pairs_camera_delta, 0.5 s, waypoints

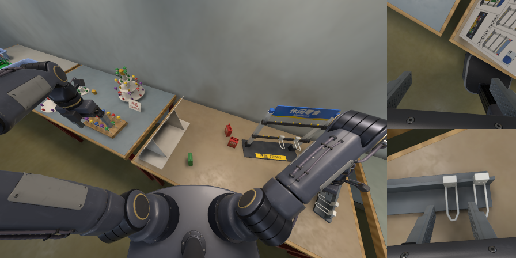R 696 332 659, 38 79 48, -69 58 -42, 45. L -410 -17 539, 0 58 81, 100 0 0, 110. Base. Head 0 54. Camera 830, 0 -58 -81

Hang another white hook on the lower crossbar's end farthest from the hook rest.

R: position x=+23 y=+48 z=+30 rotation rx=+0.0 ry=-0.1 rz=+0.0 grip=-5 | L: position x=+0 y=+0 z=+0 rotation rx=+0.0 ry=+0.1 rz=+0.0 | base forward=+0 left=+0 turn_left=+0.0 | head pan=+0.1 tilt=+0.0
